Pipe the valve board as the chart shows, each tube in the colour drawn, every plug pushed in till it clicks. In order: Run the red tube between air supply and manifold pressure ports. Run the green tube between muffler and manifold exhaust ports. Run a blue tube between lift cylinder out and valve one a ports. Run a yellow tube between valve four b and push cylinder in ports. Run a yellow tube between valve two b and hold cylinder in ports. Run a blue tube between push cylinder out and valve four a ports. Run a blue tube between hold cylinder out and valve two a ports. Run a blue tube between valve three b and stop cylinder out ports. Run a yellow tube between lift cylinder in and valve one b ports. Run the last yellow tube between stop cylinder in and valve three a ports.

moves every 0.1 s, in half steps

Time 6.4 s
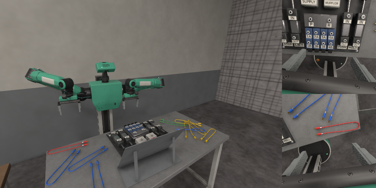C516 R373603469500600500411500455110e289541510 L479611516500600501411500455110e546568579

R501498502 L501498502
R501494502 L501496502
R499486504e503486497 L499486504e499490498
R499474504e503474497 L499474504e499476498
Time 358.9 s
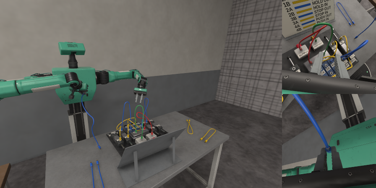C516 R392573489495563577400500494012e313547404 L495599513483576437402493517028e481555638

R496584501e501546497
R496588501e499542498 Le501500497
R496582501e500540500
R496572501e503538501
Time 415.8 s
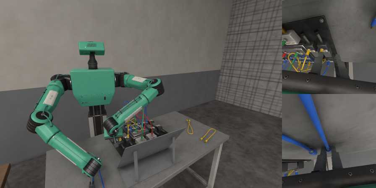C516 R420674423466563570410500457012e365586408 L458640441496583555401506484028e524552463

hold
R499486503e503488497
R497466503500502500500
R488452487503506495500 L491504497503500501500
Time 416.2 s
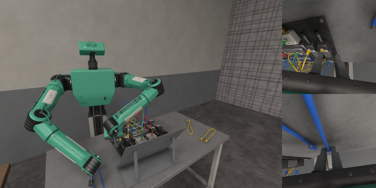C516 R419669423467563571409500458012e364583407 L458640441496583556401506484028e524552463

R471448461508508487500 L476512484507498502500
R457450436513510481500 L457524469511496503500
R450454426515510481500 L443534457516494503500
R451456425515510481500 L434542449520492504500e416562453
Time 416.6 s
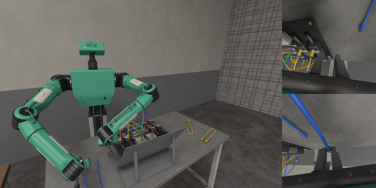C516 R410659409481560578408516465012e351579404 L448646433492577564402505481028e515560457

R455458430515508481500 L428548445521490506500e399570452
R461464443512506484500 L431550446519490507500
R470474459507506489500 L436546449517490507500
R485482478504504492500 L450538455513492508500
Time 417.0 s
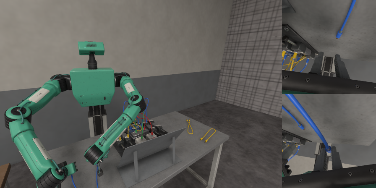C516 R403653397492555583409529472012e344578403 L434656421483566573403503474028e494575449

R493492492 L468526464509492510500
L485514478504494507500
hold
hold
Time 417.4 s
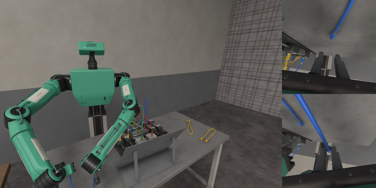C516 R403652396492555583409530472012e343578403 L431659417478563575404500471028e484582448

hold
hold
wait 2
R503496503 L503498501
hold
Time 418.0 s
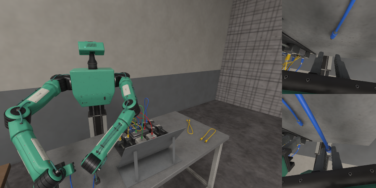C516 R403652396492555583409530472012e343578403 L431659416478563575404501471028e485582448

R501498504
hold
hold
L498520507500506500500
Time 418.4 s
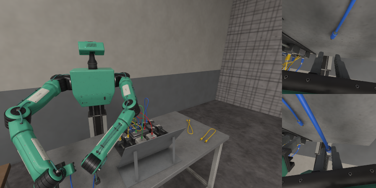C516 R403652396492555583409530472012e343578403 L431660416478563575404500472028e485582448

L494540508500514500500
L492550509501516502500
L494548508499512503500
L498544507498508501500
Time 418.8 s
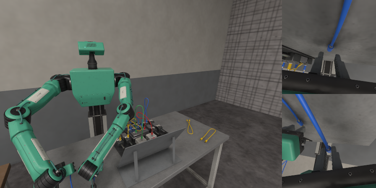C516 R403652396492555583409530472012e343578403 L430671417485563577402499481028e475589448

L499534504e455524504
L501520504
hold
hold
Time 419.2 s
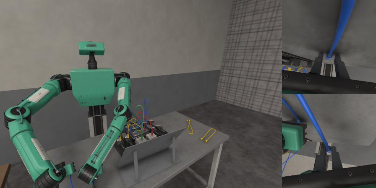C516 R403652396492555583409530472012e343578403 L430675418486563577402500482028e470592449

hold
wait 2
L502496506
hold
hold
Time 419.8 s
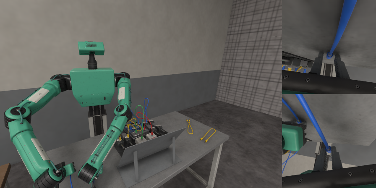C516 R403652396492555583409530472012e343579403 L430674418486563576402500482028e471592449

hold
L499498504500500500472
hold
L501498504
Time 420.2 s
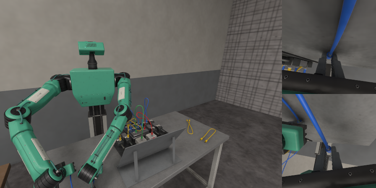C516 R403652396492555583409530472012e343579403 L430674418486563577402500482013e471592449

hold
L501486504
L501468504
R497490503498500501500 L503444503
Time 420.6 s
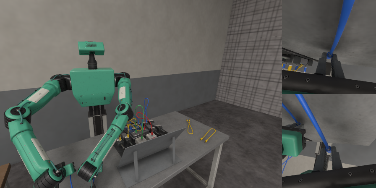C516 R403652396492555583409530472012e343579403 L430670418486563576402500483013e473590448

R487476500494498502500 L501422504e538450488
R472460496487496506500e474456491 L501408504500498500500e543440489
R456446493480494508500e459436490 L500400506499496498500e544438493
R445436490474494510500e448428493 L499394509499492498500e547436498
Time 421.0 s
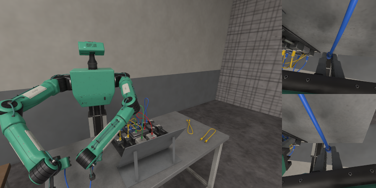C516 R395643395487564576409522466012e336569402 L429651418485564576402500480013e484577446

R438432488473492513500e443426499 L497394509497488499500e546436500
R438434488473492513500e449430503 L497400509497488499500e540442502
R444438488474492512500 L499410509497488499500e535448504
R455448489480494508500 L499426509499490498500
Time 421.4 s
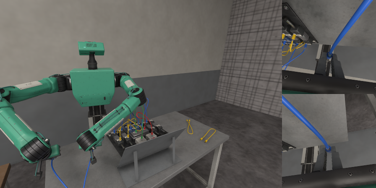C516 R382630392477576561409506458012e323553402 L429630419480566572404501472012e495563447

R467460494485494507500 L500442506499492498500
R479476498491496505500 L499466504
L501484502500498500500
R501496502
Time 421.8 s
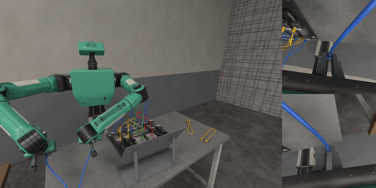C516 R378626391474578556410502456012e318548404 L428624420478566572405502469012e497558448

hold
hold
R501498504
hold
hold
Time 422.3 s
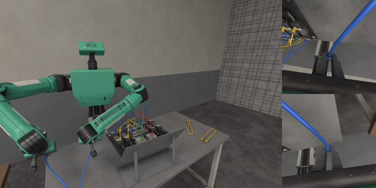C516 R378626391474578556410502456012e318548404 L428624420478566572405502469012e498558448

R501496502 L501496504
R499484498495504497500 L497486505497498503500
R496470493488508495500 L492474509494494508500
R490456488484512495500 L485460513491492511500
